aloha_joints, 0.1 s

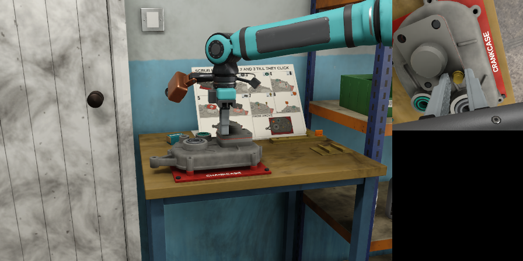R joints -19 6 92 0 81 -39, 683 212 117, 0 0 -100, -85 53 0, 22. Camera -39 819 360, 79 -56 -25, -58 -81 -2
[-0.328, 0.100, 1.614, 0.000, 1.420, -0.684, 0.20]

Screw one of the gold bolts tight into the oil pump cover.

[-0.328, 0.100, 1.614, 0.002, 1.422, -1.392, 0.20]
